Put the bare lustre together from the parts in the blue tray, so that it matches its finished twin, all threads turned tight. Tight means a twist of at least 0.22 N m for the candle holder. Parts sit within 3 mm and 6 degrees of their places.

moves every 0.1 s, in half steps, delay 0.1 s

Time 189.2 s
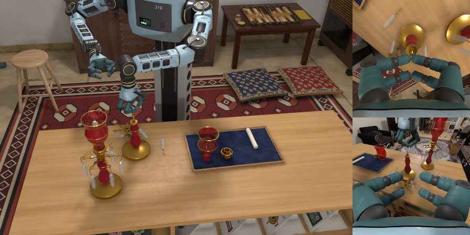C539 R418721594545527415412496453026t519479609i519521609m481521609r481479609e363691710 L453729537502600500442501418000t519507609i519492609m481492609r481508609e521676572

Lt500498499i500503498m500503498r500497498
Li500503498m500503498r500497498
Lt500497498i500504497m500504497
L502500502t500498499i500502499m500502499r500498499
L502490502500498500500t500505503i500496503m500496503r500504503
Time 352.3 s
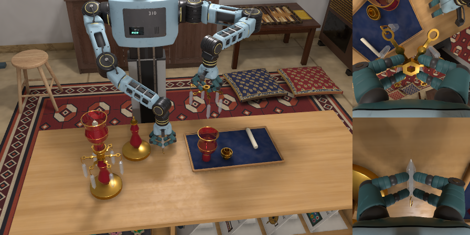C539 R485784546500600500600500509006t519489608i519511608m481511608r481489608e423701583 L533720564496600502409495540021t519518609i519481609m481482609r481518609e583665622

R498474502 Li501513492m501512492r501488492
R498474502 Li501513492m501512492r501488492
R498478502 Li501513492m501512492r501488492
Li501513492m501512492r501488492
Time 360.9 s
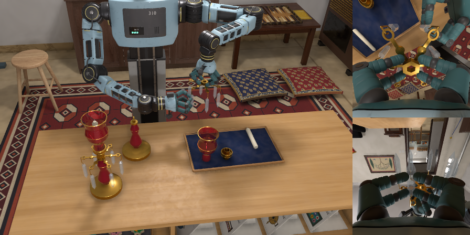C539 R520735565599500513487499599006t519489609i519511608m481511609r481489608e403723601 L531720575496600502408496539021t519518609i519481609m481482609r481518609e586665629

Li501513492m501512492r501488492
Rt500499500m500502500r500499500 Li501513492m501512492r501488492
Rt500492501i500508501m500508501r500492501 Li501513492m501512492r501488492
Li501513492m501512492r501488492
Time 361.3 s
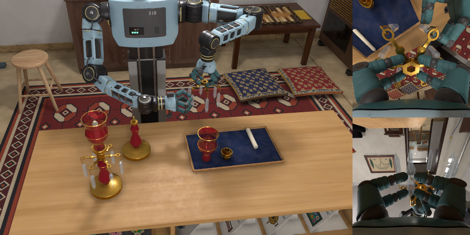C539 R520734565599500513487499599009t519487608i519513608m481513608r481487608e403723601 L531720575496600502408496539021t519518609i519481609m481482609r481518609e586665629

Li501513492m501512492r501488492
Rm500503500 Li501513492m501512492r501488492
Li501513492m501512492r501488492
Ri500501500 Li501513492m501512492r501488492
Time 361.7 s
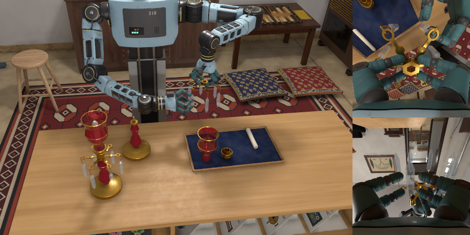C539 R520734565599500513487499599024t519479609i519520609m481520609r481480609e403723601 L531720575496600502408496539021t519518609i519481609m481482609r481518609e586665629

R488502500 Li501513492m501512492r501488492
R468502497 Li501513492m501512492r501488492
R436502494 Li501513492m501512492r501488492
R400500491500502500500 Li501513492m501512492r501488492
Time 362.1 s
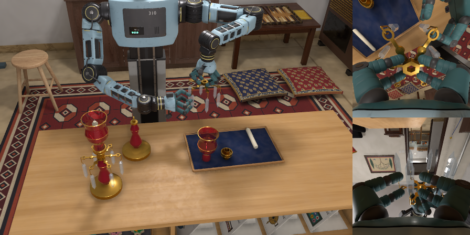C539 R518735565599500513487499599025t519479609i519521609m481521609r481479609e402723601 L531720575496600502408496539021t519518609i519481609m481482609r481518609e586665629

R368500493500510504500 Li501513492m501512492r501488492
R344496505500520508500 Li501513492m501512492r501488492
R329492518498530512500 L490498500i501513492m501512492r501488492
R323488528498536514500 L478498495500502500500i501513492m501512492r501488492
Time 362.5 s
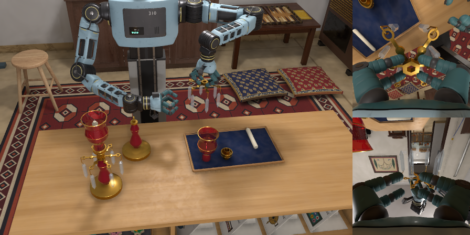C539 R500735563600502508492499600025t519479609i519521609m481521609r481479609e386723605 L531720575496600502408496539021t519518609i519481609m481482609r481518609e586665629

R321482530498538514500 L462494491500506500500i501513492m501512492r501488492
R321478526498538514500 L446492486500510500500i501513492m501512492r501488492
R321474512498538514500 L430488486498512500500i501513492m501512492r501488492
R324470494497538516500 L416484487498514500500i501513492m501512492r501488492e466486429
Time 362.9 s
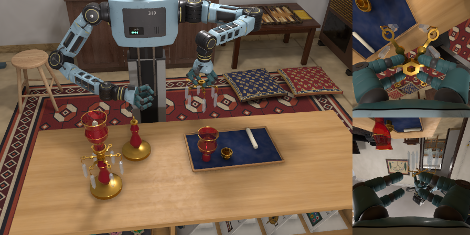C539 R472732566599511487513500599025t519479609i519521609m481521609r481479609e358714619 L527719574496600503409496541021t519518609i519481609m481482609r481518609e584665624

R331466474497538516500 L404478487498516500500i501513492m501512492r501488492e455482418
R340464452497538516500 L392472486500518500500i501513492m501512492r501488492e441478408
R354464439498536514500 L383468482500520502500i501513492m501512492r501488492e429480403
R368466433498534514500 L377466476500522502500i501513492m501512492r501488492e417478403
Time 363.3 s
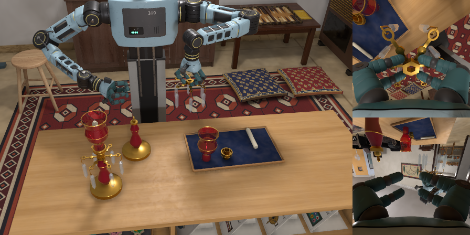C539 R444727563592520466534503594025t519479609i519521609m481521609r481479609e341695632 L513716571497600503413496549021t519518609i519481609m481482609r481518609e578663612

R388472442496530512500 L377466468498522502500i501513492m501512492r501488492e407478407
R409478459496524510500 L377470460498522502500i501513492m501512492r501488492e397476412
R437486478498516506500 L380474450498522502500i501513492m501512492r501488492
L384478440498522502500i501513492m501512492r501488492
